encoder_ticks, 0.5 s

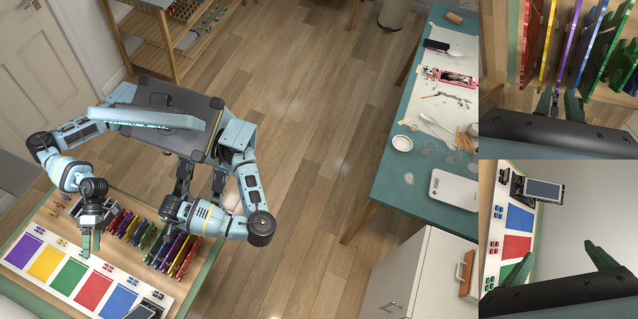R joints 127 32 -85 112 46 -67 -30, 608 -43 273, 82 32 -47, 38 30 87, 98. L joints 122 41 -86 126 97 -94 83, 386 145 115, -1 0 -100, -5 -100 0, 24. Torso joints 396. Base. Camera 726 548 1417, -47 -21 -86, -38 92 -1
3496,2415,1086,3319,2572,1287,1708,98,3432,2518,1075,3486,3156,981,2989,24,396,0,0,2048

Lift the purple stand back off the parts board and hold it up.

3495,2374,1106,3250,2609,1273,1735,98,3376,2525,1038,3500,3068,1018,2985,24,396,0,0,2048
